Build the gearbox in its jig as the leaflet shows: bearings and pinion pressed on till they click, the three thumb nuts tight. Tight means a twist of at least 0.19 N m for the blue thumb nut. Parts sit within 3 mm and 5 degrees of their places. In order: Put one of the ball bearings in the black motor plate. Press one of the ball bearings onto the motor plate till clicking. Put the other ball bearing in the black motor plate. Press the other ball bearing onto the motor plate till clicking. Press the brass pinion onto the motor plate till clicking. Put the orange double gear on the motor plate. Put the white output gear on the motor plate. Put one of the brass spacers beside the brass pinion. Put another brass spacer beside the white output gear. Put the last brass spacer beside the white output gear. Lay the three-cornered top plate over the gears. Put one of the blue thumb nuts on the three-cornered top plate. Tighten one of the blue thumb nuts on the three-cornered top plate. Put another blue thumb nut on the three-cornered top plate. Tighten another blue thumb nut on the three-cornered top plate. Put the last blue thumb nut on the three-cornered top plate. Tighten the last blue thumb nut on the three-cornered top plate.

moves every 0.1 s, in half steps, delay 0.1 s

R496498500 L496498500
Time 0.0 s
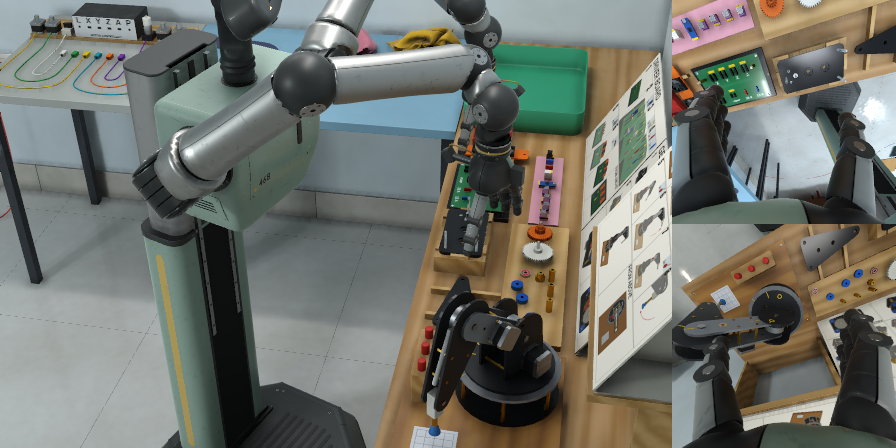C535 R559755606500600499554501584126t500425645i523574647m500574647r477574647e483677594 L569777725499600501447501416126t500576645i523426647m500426647r477426647e521683777

R496494498 L498492500
R496480498e502484504 L498478498e504482498
R496462498e504466504 L496462498e504464498
R496450498e504458504 L496452498e502454498
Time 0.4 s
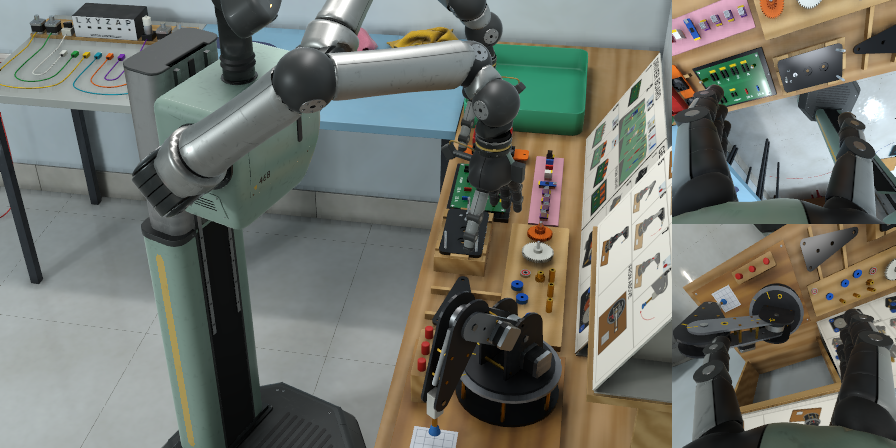C535 R559752606499600499554501584126t500425645i523574647m500574647r477574647e483675594 L569773725499600501447500415126t500576645i523426647m500426647r477426647e520682777

R496450500e503458506 L496450500e502456498
R498456500e505460506 L498454500e504458498
R498466500e506464499 L498464500e508462499
R496484498e506480497 L496484498e508478499
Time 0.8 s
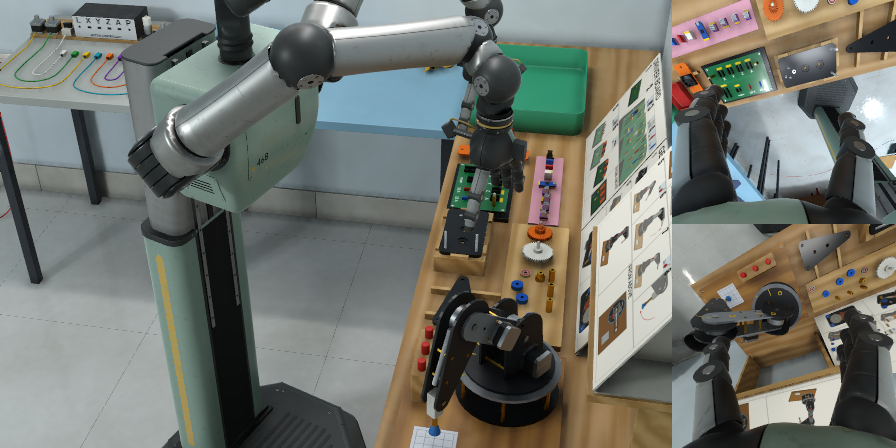C535 R559742606500600499554501584126t500425645i523574647m500574647r477574647e483665595 L569763725500600501447501416126t500576645i523426647m500426647r477426647e520671777

L496496498
hold
hold
R496496500
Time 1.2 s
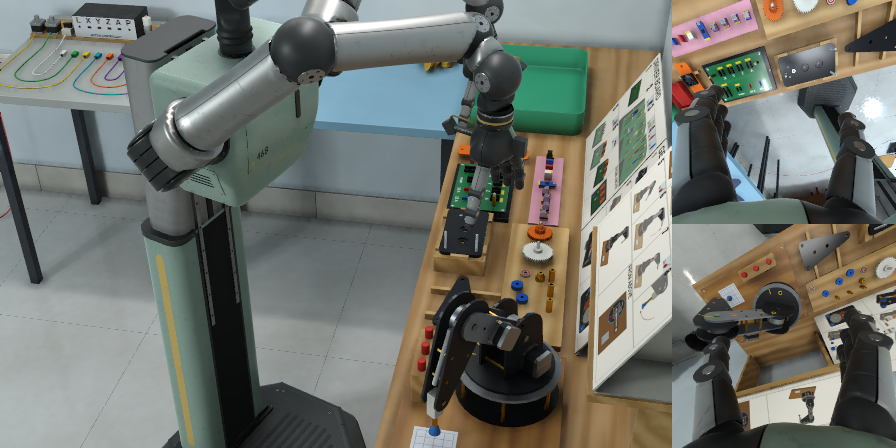C535 R559741606499600499554501584126t500425645i523574647m500574647r477574647e483662594 L569763725499600501447500416126t500576645i523426647m500426647r477426647e521669777

hold
Li500497499r500497499
Li500488494r500488494
Li500486493r500486493
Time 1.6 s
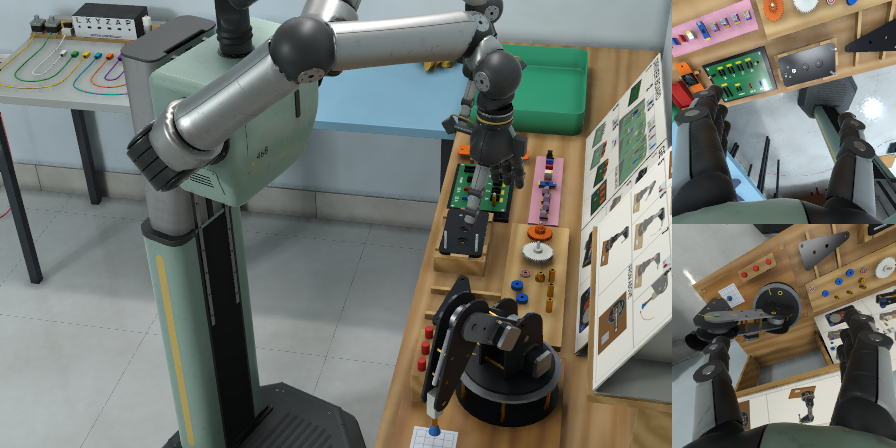C535 R559741606499600499554501584126t500425645i523574647m500574647r477574647e483662594 L569762725499600501447500416126t500576645i523424646m500426647r477424646e521669777

Li500481489r500481489
Li500485491r500485491
Li500487491r500487491
Li500491493r500491493
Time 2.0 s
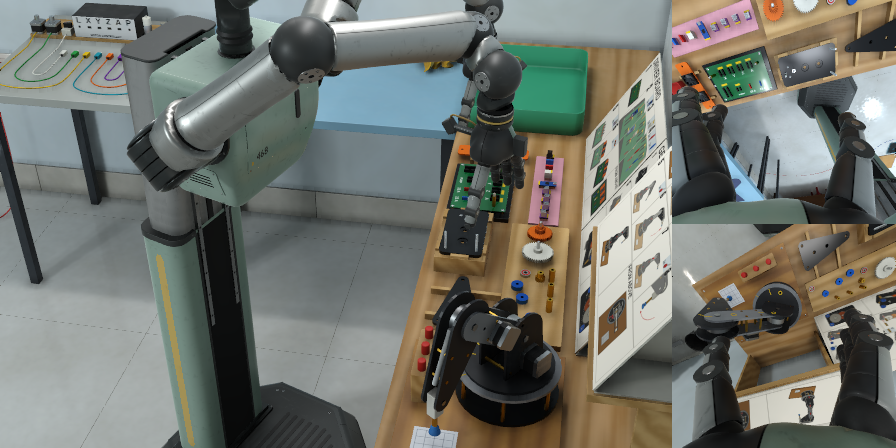C535 R559741606499600499554501584126t500425645i523574647m500574647r477574647e483662594 L569762725499600501447500416126t500576645i523404635m500426647r477404635e521669777

hold
R494498499 Lt500499500m500501500
R477498488 Lt500495500m500505500
R455498474 Lt500492500m500508500
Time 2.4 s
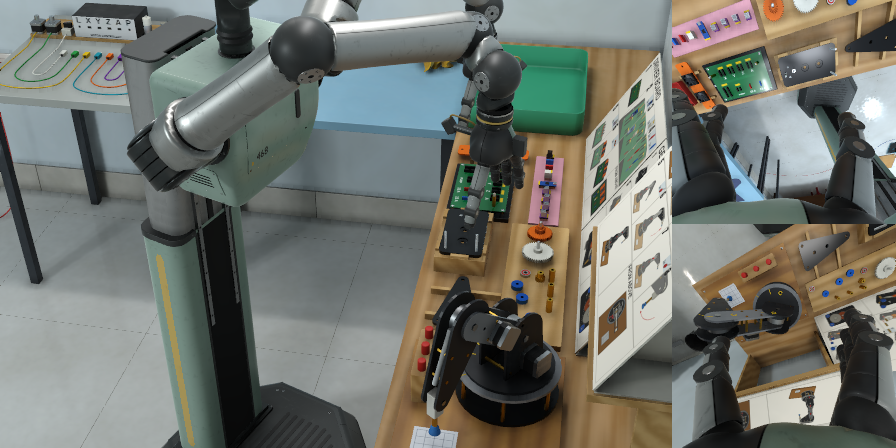C535 R558741606499600499554501584126t500425645i523574647m500574647r477574647e483662594 L569762725499600501447500416126t500575645i523398630m500427647r477398630e521669777

R434498460 Lt500490500m500510500
R419498452 Lt500489500m500510500
R413498450 Lt500491500m500510500
R411498450e428488437 L498498500t500493500m500511500
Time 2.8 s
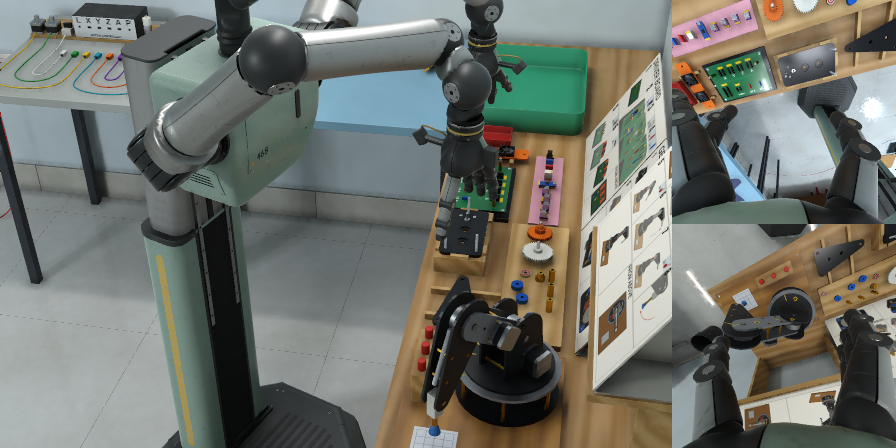C535 R544741597500600499554501584126t500425645i523574647m500574647r477574647e472659580 L569762725499600501447500416107t500564645i523398630m500439647r477398630e521669777

R413496450e424490445 Lt500494500m500511500
R413498450e425496447 Lt500494500m500511500
R411498448e423500449 Lt500493499m500511497
R413498448e423502453 Lt500493499m500511492
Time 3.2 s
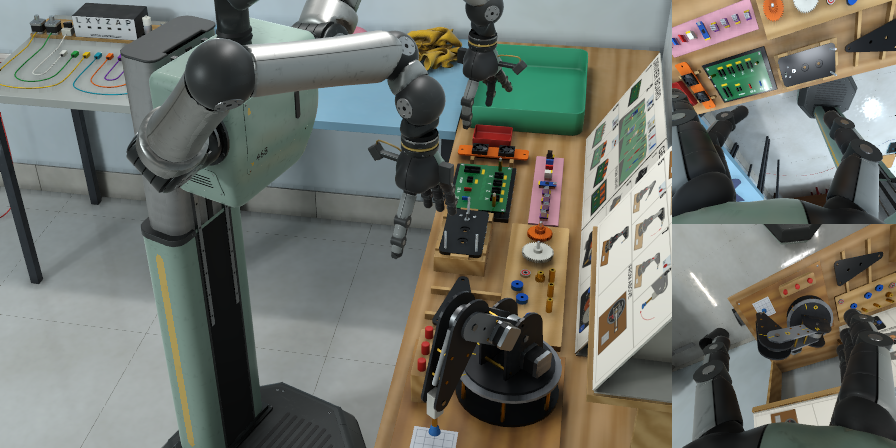C535 R525741586500600499554500584126t500425645i523574647m500574647r477574647e455657566 L569762725499600501447500416087t500556646i523398630m500452647r477398630e521669777

R411500448e420506457 Lt500492499m500511488
R413498448e420510463 Lt500492499m500505494
R413498448e419514468 Lt500491496m500504494
R413498448e417518470 Lt500490492m500503495
